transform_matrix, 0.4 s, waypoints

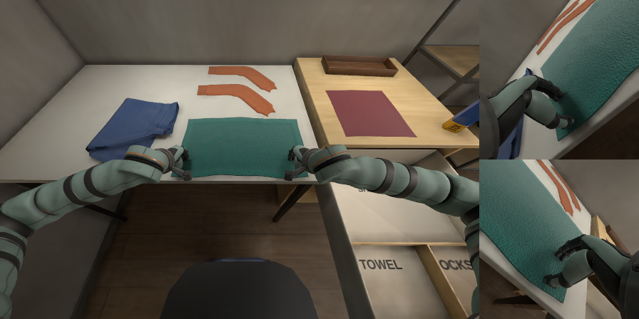R 481 -178 775, 3 0 -100, 100 0 3, 41, tips 13 13 105, 18 66 105, 4 67 105. L 482 185 775, 3 0 -100, -100 0 -3, 41, tips 13 -13 104, 18 -66 106, 4 -66 105. Base. Head 0 42. Camera 210 0 1234, 54 0 -84, 0 -100 0
right matrix: -0.003 1.000 0.031 0.481 1.000 0.003 0.000 -0.178 0.000 0.031 -1.000 0.775; gripper: 0.041; thumb: 0.013 0.013 0.105; index: 0.018 0.066 0.105; middle: 0.004 0.067 0.105
left matrix: 0.001 -0.999 0.033 0.482 -1.000 -0.001 0.000 0.185 0.000 -0.033 -0.999 0.775; gripper: 0.041; thumb: 0.013 -0.013 0.104; index: 0.018 -0.066 0.106; middle: 0.004 -0.066 0.105
base: 0.000 0.000 0.000
head: -0.001 0.732

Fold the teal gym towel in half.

right matrix: -0.003 0.999 0.033 0.484 1.000 0.003 -0.001 -0.178 -0.001 0.033 -0.999 0.772; gripper: 0.031; thumb: 0.013 0.018 0.105; index: 0.018 0.059 0.106; middle: 0.004 0.061 0.106
left matrix: 0.001 -0.999 0.035 0.486 -1.000 -0.001 0.000 0.185 0.000 -0.035 -0.999 0.772; gripper: 0.030; thumb: 0.013 -0.018 0.104; index: 0.018 -0.060 0.105; middle: 0.004 -0.060 0.105
